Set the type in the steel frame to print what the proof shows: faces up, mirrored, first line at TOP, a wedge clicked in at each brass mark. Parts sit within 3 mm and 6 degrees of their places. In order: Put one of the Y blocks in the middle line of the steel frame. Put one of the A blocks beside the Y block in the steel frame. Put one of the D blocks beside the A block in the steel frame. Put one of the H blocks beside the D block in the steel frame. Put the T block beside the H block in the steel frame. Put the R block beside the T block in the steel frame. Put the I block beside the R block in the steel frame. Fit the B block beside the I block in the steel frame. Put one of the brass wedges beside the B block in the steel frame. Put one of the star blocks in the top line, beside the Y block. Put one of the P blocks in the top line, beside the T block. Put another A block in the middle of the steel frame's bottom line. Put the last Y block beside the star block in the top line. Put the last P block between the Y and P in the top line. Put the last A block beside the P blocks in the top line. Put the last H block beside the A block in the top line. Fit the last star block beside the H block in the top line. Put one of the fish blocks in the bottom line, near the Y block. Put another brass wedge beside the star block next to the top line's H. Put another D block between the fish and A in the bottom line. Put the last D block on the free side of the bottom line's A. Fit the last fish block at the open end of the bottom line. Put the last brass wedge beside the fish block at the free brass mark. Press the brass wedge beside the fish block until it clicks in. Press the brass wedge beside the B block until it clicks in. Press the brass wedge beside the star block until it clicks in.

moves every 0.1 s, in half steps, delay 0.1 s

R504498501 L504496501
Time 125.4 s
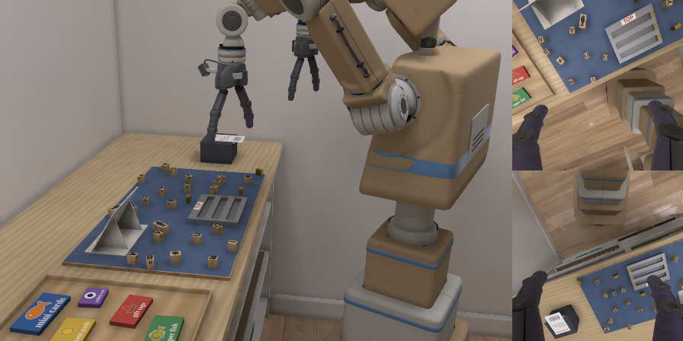C520 R533576619500600500446500416126t500426646i500574647e587509636 L486581540500600500554500584126t500575646i500426647e521504495

R504492501e493502497 L504490501
R504478501e491490498 L502478500e498482502
R504466499e493474497 L502466500e496470503
R504464499e497468495 L504462501e496466503
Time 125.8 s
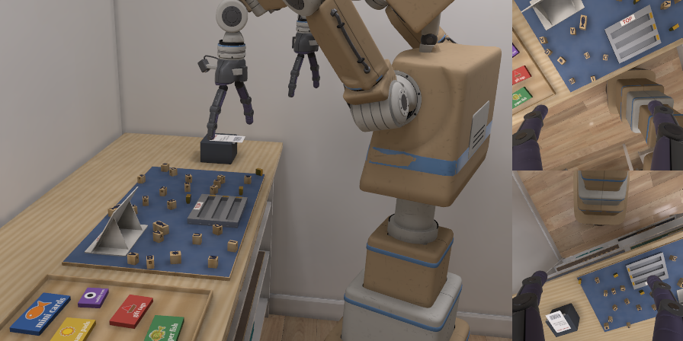C520 R533570618500600500446500416126t500426646i500574647e586506635 L486576540500600500554500584126t500575646i500426647e521500495

R504472501e497476496 L504470501e496474503
hold
hold
L502496502
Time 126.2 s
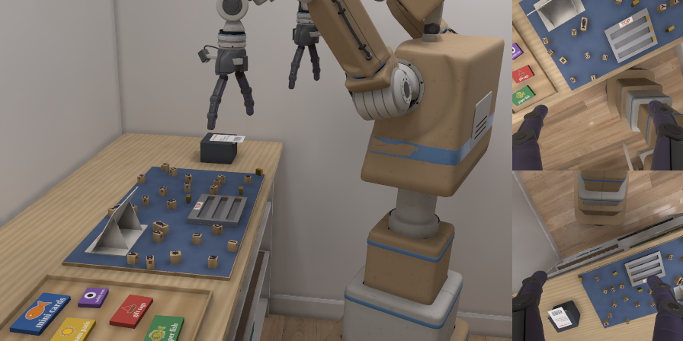C520 R533568619500600500446500416126t500426646i500574647e586502635 L486574540500600500554500584126t500575646i500426647e521496495

hold
hold
hold
Re507492496
Re516484497
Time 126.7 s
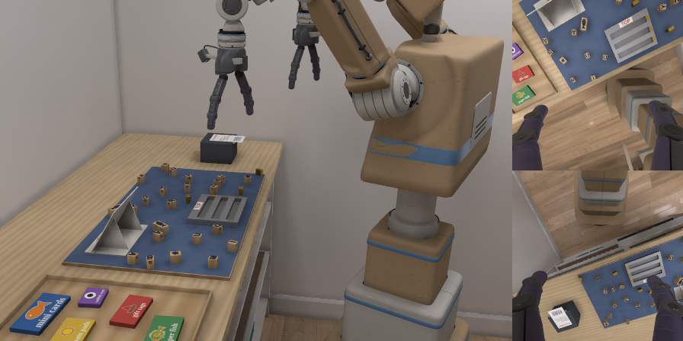C520 R533568619500600500446500416126t500426646i500574647e587501635 L486574540500600500554500584126t500575646i500426647e521496496

Re520482496
Re519484494
Re519486494
hold
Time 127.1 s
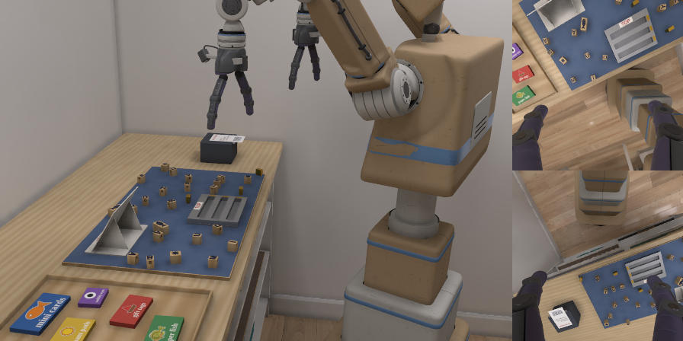C520 R533568619501600501446501416126t500426646i500574647e591497634 L486574540500600500554500584126t500575646i500426647e521496496

hold
hold
B500500498
B501499490
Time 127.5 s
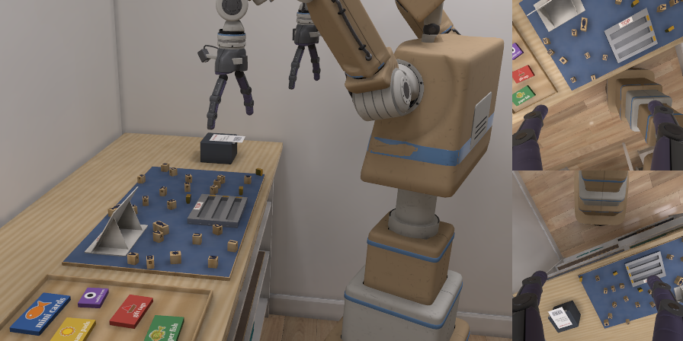C520 R533568619500600500446500416126t500426646i500574647e592497634 L486574540500600500554500584126t500575646i500426647e521496496

B501497478
B501495467
B502493455
B503492446
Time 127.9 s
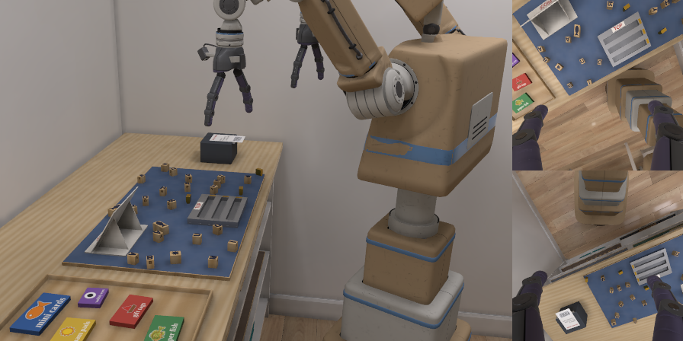C520 R538568626500600500439500420126t500426646i500574647e599497637 L484574551500600500561500580126t500575646i500426647e515496507

B503491438
B503490431
B503489428
B504488424
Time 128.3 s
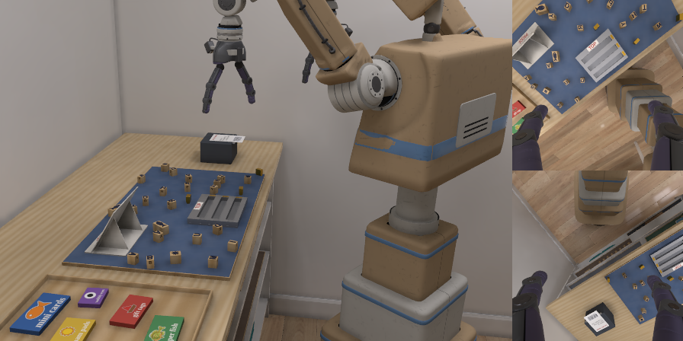C520 R552568642500600500425500434126t500426646i500574647e615497641 L484574580500600500575500566126t500575646i500426647e505496531

B504489425
B503489427
L502498496 B503489429
B503490435
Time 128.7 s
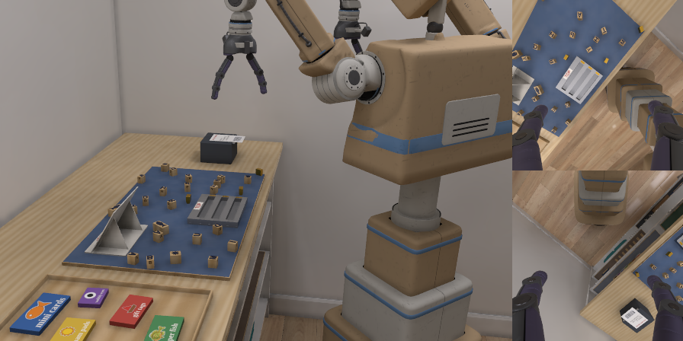C520 R571568657500600500412500453126t500426646i500574647e632497642 L492574612500600500588500547126t500575646i500426647e501496559

B503492443
B502493453
B502494463
B501496474
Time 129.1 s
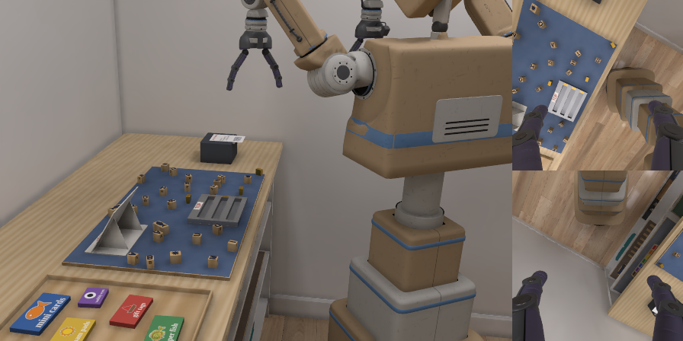C520 R587568665500600500405500468126t500426646i500574647e644497640 L501574633500600500595500532126t500575646i500426647e501496578

B500498487
hold
hold
hold
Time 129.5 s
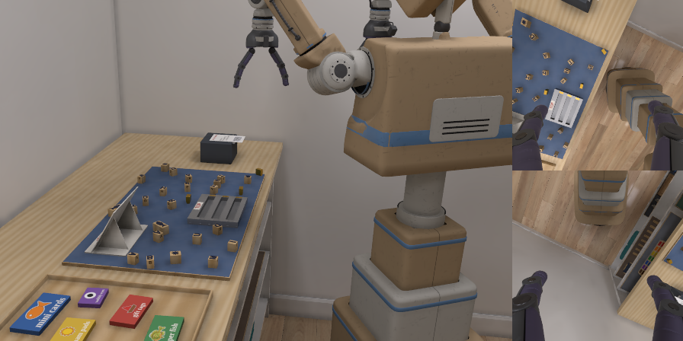C520 R591568666500600500404500471126t500426646i500574647e645497639 L504574637500600500596500529126t500575646i500426647e502496581

hold
hold
E509501
E532503
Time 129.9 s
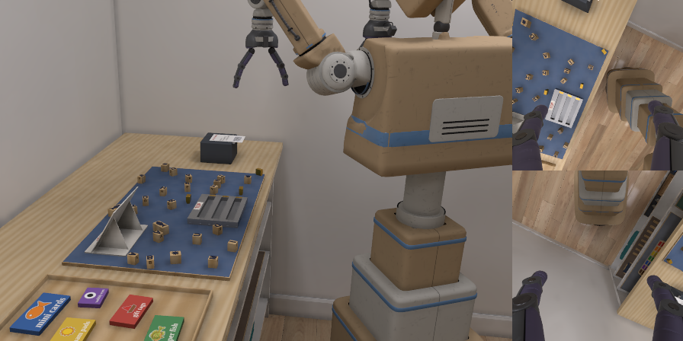C520 R591568666500600500404500471126t500426646i500574647e646497640 L504574637500600500596500529126t500575646i500426647e502496581

E563505
E586507
E591507
E574506
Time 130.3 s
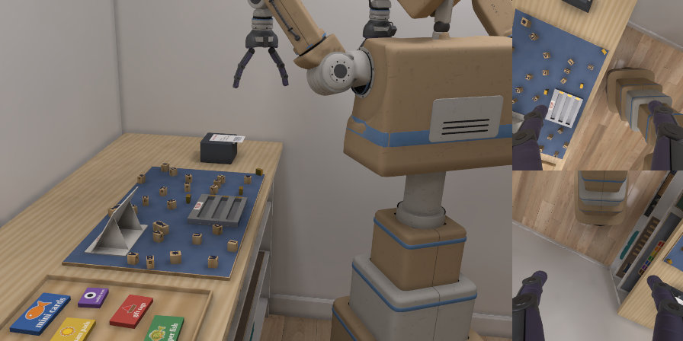C520 R591568666500600500404500471126t500426646i500574647e645497640 L504574637500600500596500529126t500575646i500426647e502496581

E545504
hold
hold
hold
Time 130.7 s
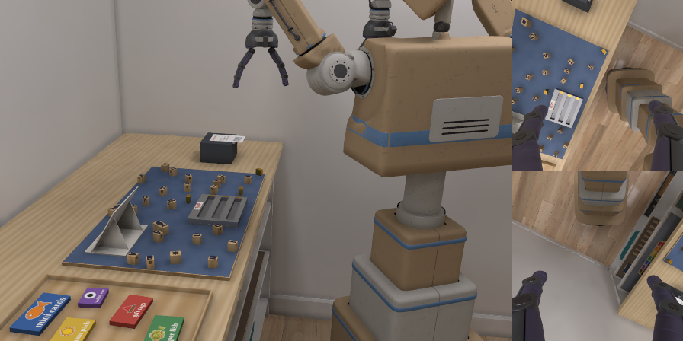C520 R591568666500600500404500471126t500426646i500574647e645497640 L504574637500600500596500529126t500575646i500426647e502496581

hold
hold
hold
L490502493503498501500
L472508486505494502500
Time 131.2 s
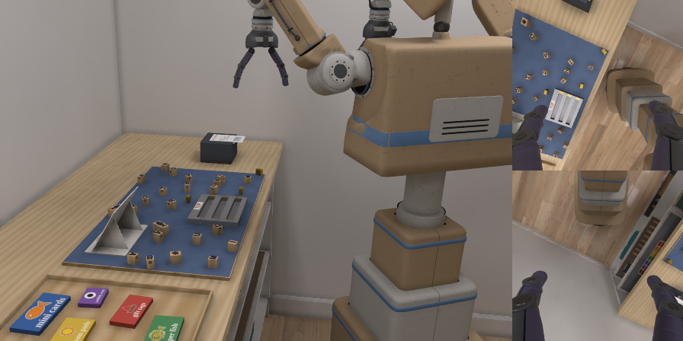C520 R591568666500600500404500471126t500426646i500574647e645497640 L503574637500600501596500530126t500575646i500426647e501497580

L444518477510490502500
L418528469513486505500
L397536463517482508500
L384540458520478511500
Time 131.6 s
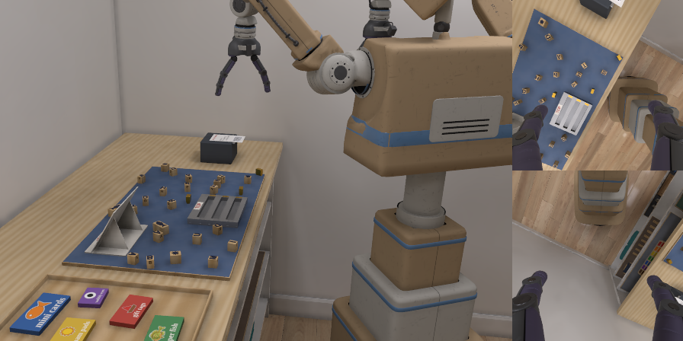C520 R591568666500600500404500471126t500426646i500574647e645497640 L485581631497599510592499539126t500575646i500426647e491504569

L378544454519476513500e458554431
L381542455519478513500e465556439
L382540457517478514500e467562442
L379542456518478516500e470568450
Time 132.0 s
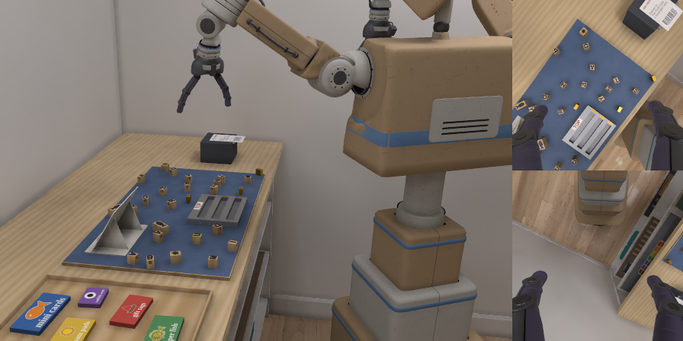C520 R591568666500600500404500471126t500426646i500574647e646497640 L458591622487596523584498554126t500575646i500426647e483517554

L376544455516476517500
L379544456516476517500
L392538461515480518500
L405532466512482517500
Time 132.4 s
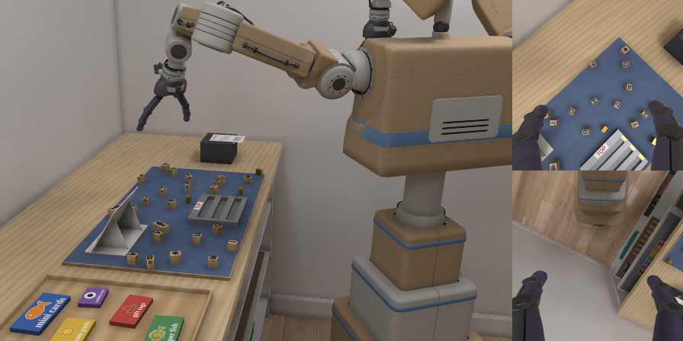C520 R591568666500600500404500471126t500426646i500574647e646497640 L431601614473591532575499567126t500575646i500426647e479530546

L433520473508486512500
L459510482506490508500
L482502490
hold
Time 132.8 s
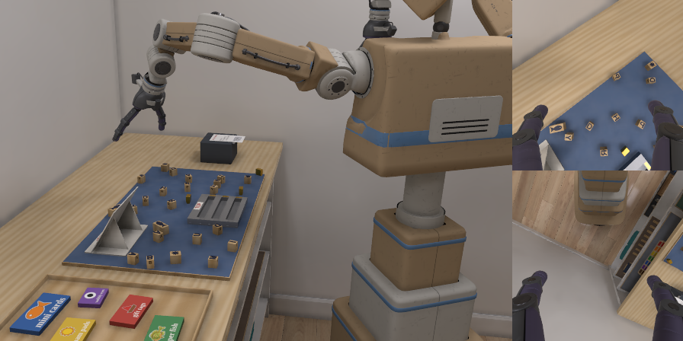C520 R591568666500600500404500471126t500426646i500574647e646497640 L421605610466588534570499572126t500575646i500426647e478533544

hold
hold
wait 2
L504494498
L505492498
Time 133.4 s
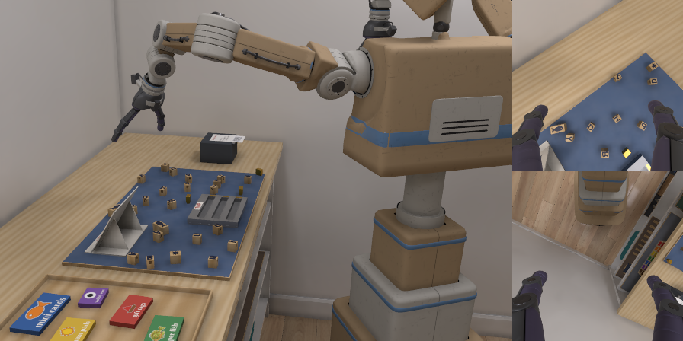C520 R591568666500600500404500471126t500426646i500574647e646497640 L421604610466588534569500572126t500575646i500426647e478533544

hold
hold
hold
L503496488500494500500
L502496471500486500500
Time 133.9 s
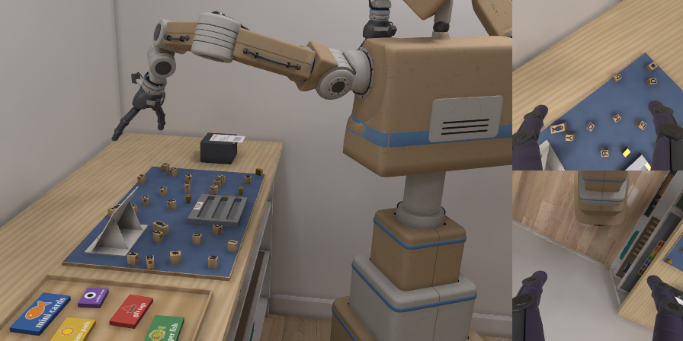C520 R591568666500600500404500471126t500426646i500574647e646497640 L421604610466588533569500572126t500575646i500426647e479532544

L499496445501472502500
L500496423501460502500
L497496402500452500500
L495498392498446501500
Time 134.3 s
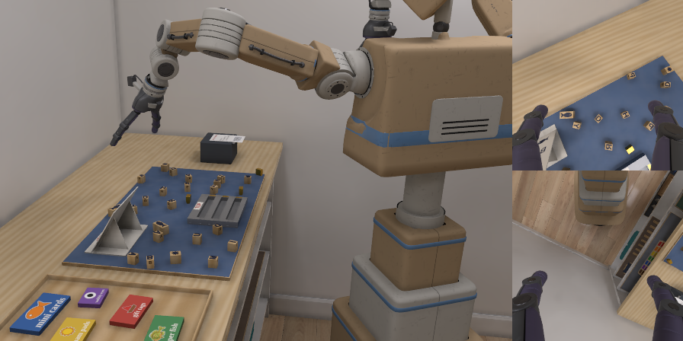C520 R591568666500600500404500471126t500426646i500574647e646497640 L420604593457587522545499589126t500575646i500426647e484528536

L493500389498442501500
L494502386500440500500
L495506388500442500500
L494508386498442501500e506504489
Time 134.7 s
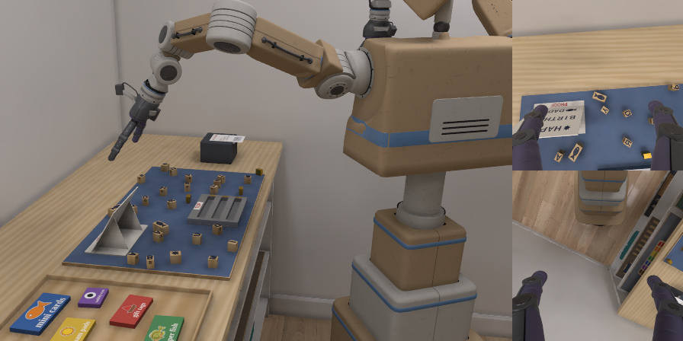C520 R591568666500600500404500471126t500426646i500574647e646497640 L418605571451587504507499600126t500575646i500426647e488525531

L492510387498440501500
L492512391498442501500
L494508400497448499500
L497504416497456499500
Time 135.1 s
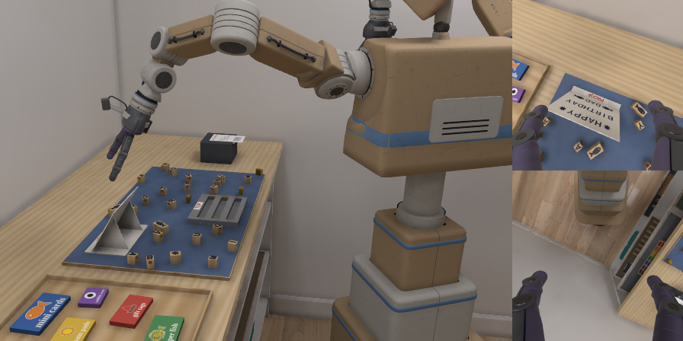C520 R591568666500600500404500471126t500426646i500574647e646497640 L415608543456587480459500591126t500575646i500426647e489526530

L499500439498470501500
L500498462498482501500
L501496482498490501500
L502496495
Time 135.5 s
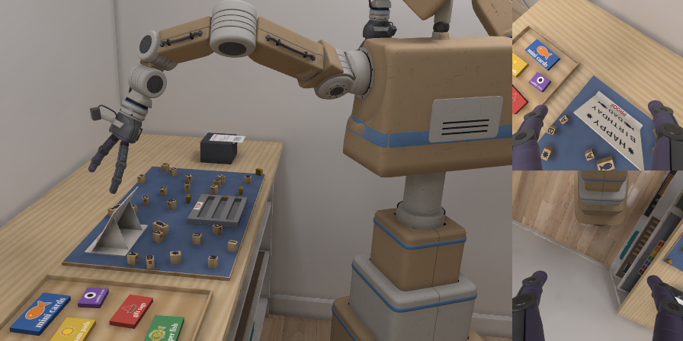C520 R591568666500600500404500471126t500426646i500574647e646497640 L415609534459587473445500583126t500575646i500426647e488526531

hold
hold
L507498506502496499500t500495500i500506500
L511500515502490499500t500488500i500512500
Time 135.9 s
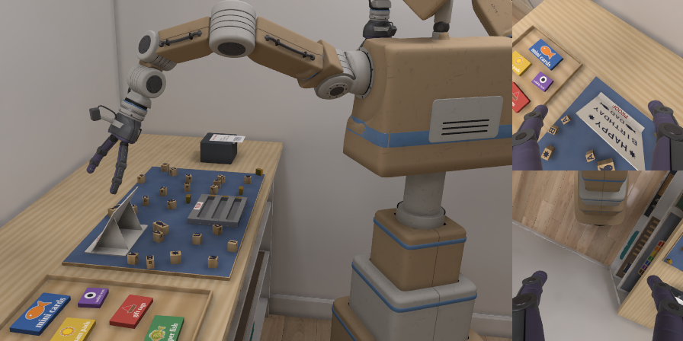C520 R591568666500600500404500471126t500426646i500574647e646497640 L415609534460587472443500582126t500574646i500427647e488526531

L520504528503482497500t500488500i500512500
L528506542504474494500t500490500i500511500
L535510552506466493500t500493500i500511500e472508546
L540512559508462494500t500495500i500511500e470504555
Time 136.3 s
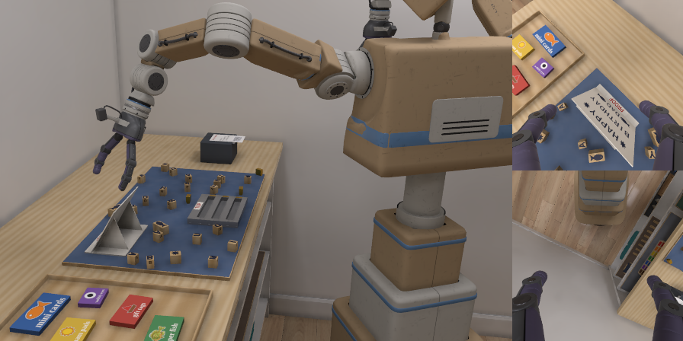C520 R591568666500600500404500471126t500426646i500574647e646497640 L419610541467589469431500573103t500561646i500440647e483528537

L543514560508460494500t500495500i500511500e473506556
L540516559508460494500t500494500i500511500e474510558
L542518558510458493500t500493500i500511500e478510554
L543518560511458495500t500492500i500511500e482508552
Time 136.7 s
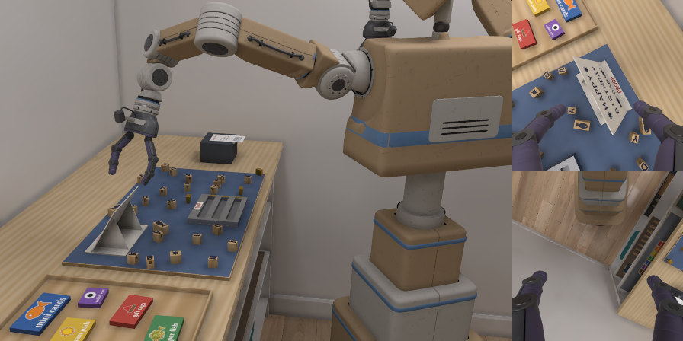C520 R591568666500600500404500471126t500426646i500574647e646497640 L428614555481592466413500549083t500553646i500454647e478529549

L540518559511460495500t500492500i500512500e487506548
L540518559512460497500t500492500i500512500e489504544
L542518558512458497500t500492500i500512500e492500541
L540516554510460498500t500492500i500505500e495500537
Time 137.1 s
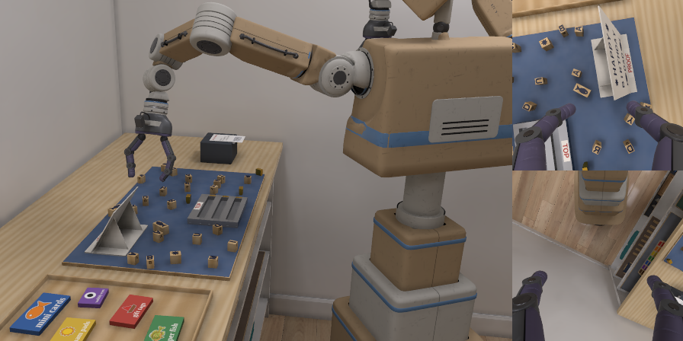C520 R591568666500600500404500471126t500426646i500574647e646497640 L437619569493595469402500519060t500544646i500467647e476529558

L540518559511458499500t500489500i500506500e496500535
L540520559513458500500t500488500e498498529
L541520556512460501500i500502500e498502521
L542520553512460501500t500494498i500511497e494514511
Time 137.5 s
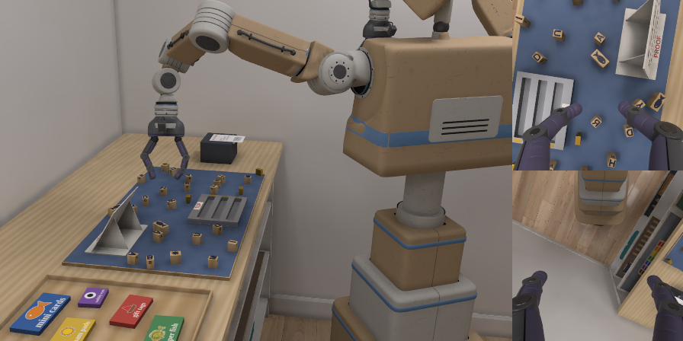C520 R591568666500600500404500471126t500426646i500574647e646497640 L445624582502597476401499487041t500531647i500474647e476529564

L540520554512460501500t500496500i500501500
L541522556512458503500t500492498i500511497
L541524556511458504500t500498501i500496501
L541524556511458504500
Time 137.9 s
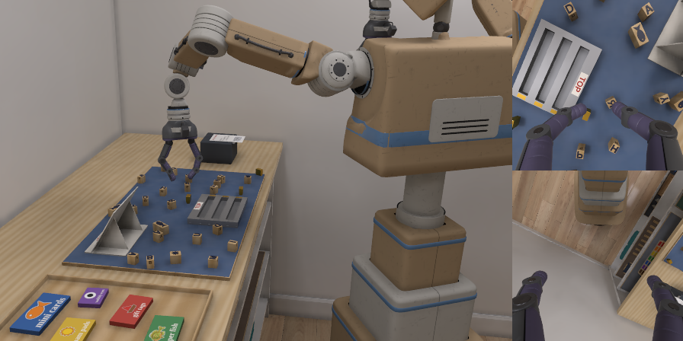C520 R591568666500600500404500471126t500426646i500574647e646497640 L454630595506599485410499457027t500524645i500480645e474533565

L540522554510460507500
L542522553510460507500
L543524555510458507500t500501500
L541524556510460507500
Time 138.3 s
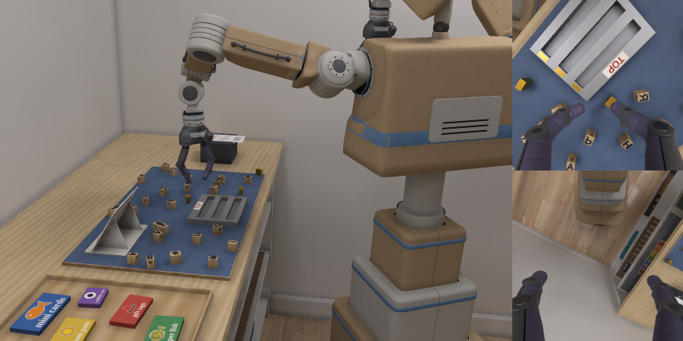C520 R591568666500600500404500471126t500426646i500574647e646497640 L463636608505600493427499432033t500525646i500475647e473537569

L536520550508464507500
L532516542507468506500
L524510529504478505500
L516506517503486503500
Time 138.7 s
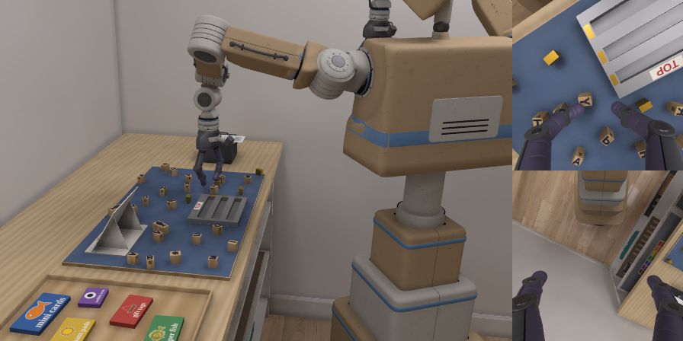C520 R591568666500600500404500471126t500426646i500574647e646497640 L470641618501600498447499415034t500526646i500475647e474537577

L510500507
hold
hold
hold
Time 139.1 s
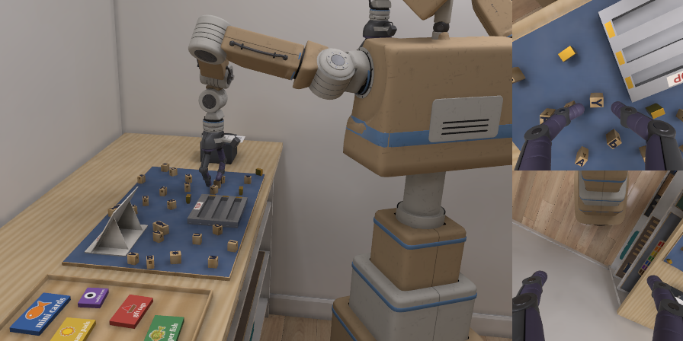C520 R591568666500600500404500471126t500426646i500574647e646497640 L471642620500600499450499413034t500526646i500475647e474537578

hold
L504512498t500494500i500505500
L504526500501502502500
L504524500t500494500i500505500
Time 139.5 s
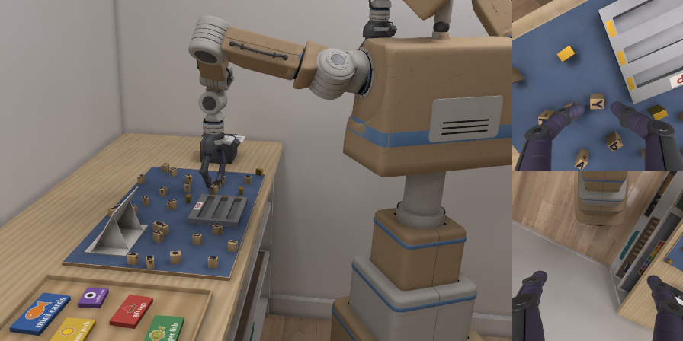C520 R591568666500600500404500471126t500426646i500574647e646497640 L471645620500600499450499414027t500522646i500478647e473539579

L504512498t500494500i500505500
Lt500494500i500505500
L501498497t500494500i500505500
Lt500499500i500501500
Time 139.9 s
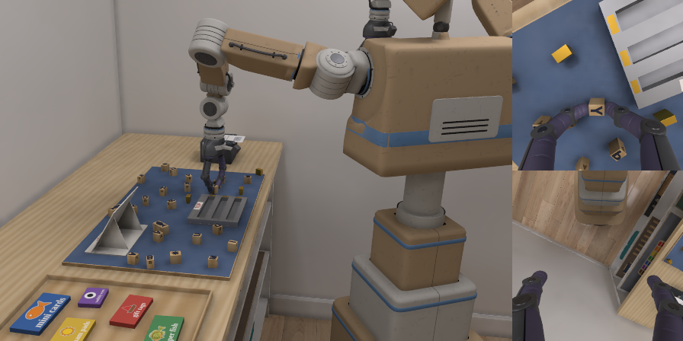C520 R591568666500600500404500471126t500426646i500574647e646497640 L471647620500600499449499414017t500516647i500482647e473540580

L502496499t500496498i500506498
L502486499t500493497i500510496
L503476497500502500500t500491496i500514495
L504468485500508500500i500513495
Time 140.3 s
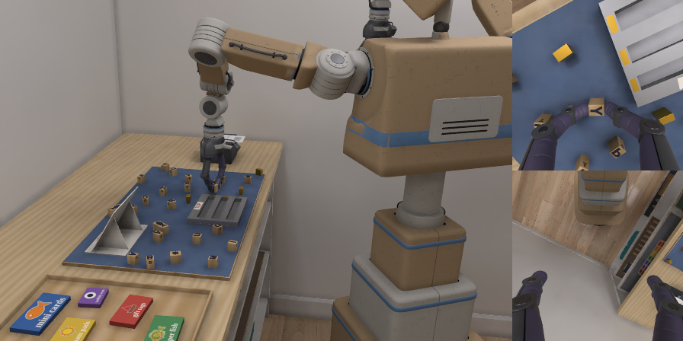C520 R591568666500600500404500471126t500426646i500574647e646497640 L471645620500600499449499414015t500515646i500483646e473539579

L505464472500518500500t500491496i500513495
L506468447500534500500
L506474427500548500500t500491497
L508484435500542500500e497552420
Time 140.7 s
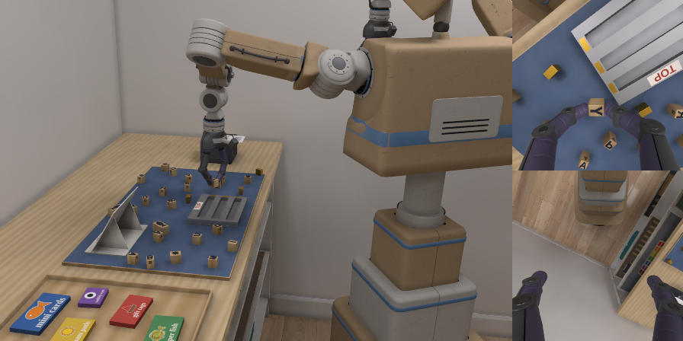C520 R591568666500600500404500471126t500426646i500574647e646497640 L472639610500600500430500429015t500515646i500483646e472541563

L506492451498530501500e499548441
L507496462498526501500e504516465
L508496464498526501500e507476481
L506494460498524501500
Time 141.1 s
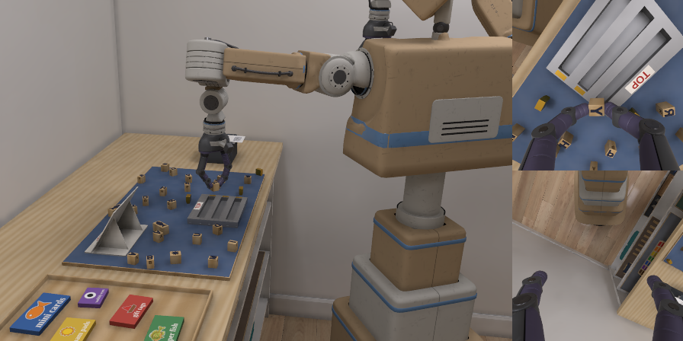C520 R591568666500600500404500471126t500426646i500574647e646497640 L473638600499600500415500448015t500515646i500483646e473544553

L506496460498522501500
R503498497 L507498448498532501500
L508500417500554500500
L509498399502566499500
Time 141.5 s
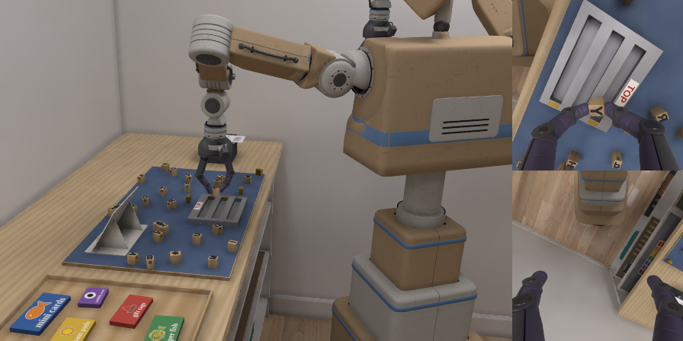C520 R591568666501600500404500471126t500426646i500574647e646497640 L474639589499600500404499472015t500515646i500483646e478530549

L511498403499564498500
L510498421499552498500
L506498447500536500500
L504498470500520500500
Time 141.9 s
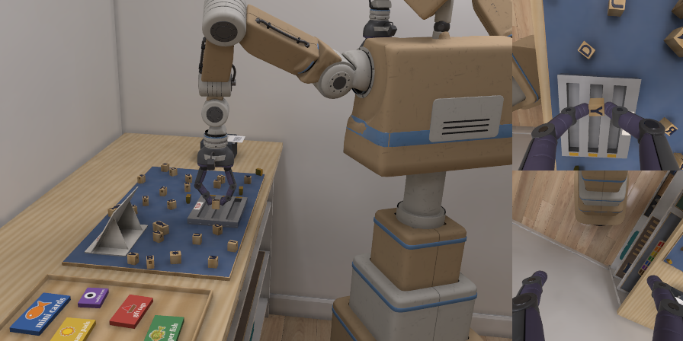C520 R591568666500600500404500471126t500426646i500574647e646497640 L475639572499600500401499510015t500515646i500483646e484521543

hold
L503496497
hold
hold
L501498497499500498500
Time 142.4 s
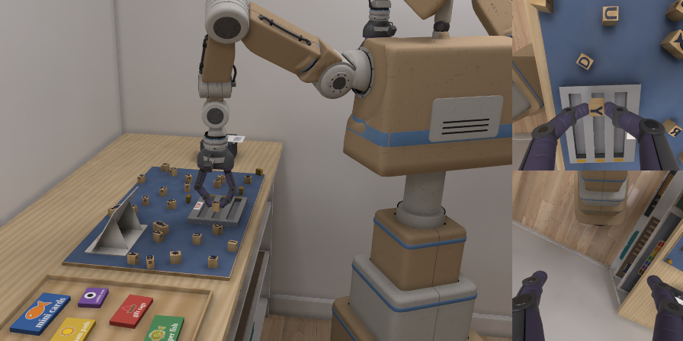C520 R591568666500600500404500471126t500426646i500574647e646497640 L475639570500600500401500514015t500515646i500483646e484520543

L500502500499500494500
L498504501499500494500
L500506500
L502506499
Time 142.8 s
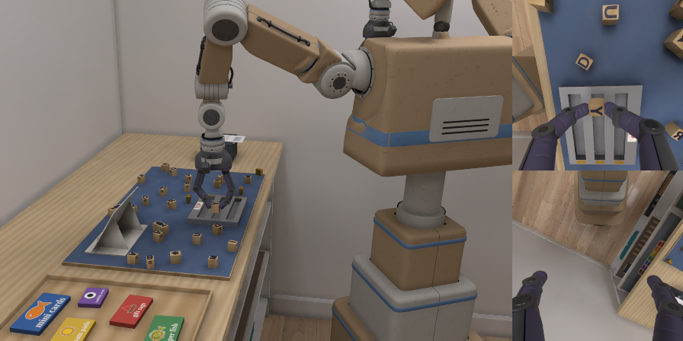C520 R591568666500600500404500471126t500426646i500574647e646497640 L475640570503600500401503514015t500515646i500483646e483522544

L504506498
L504506498
L502508499
L502508499
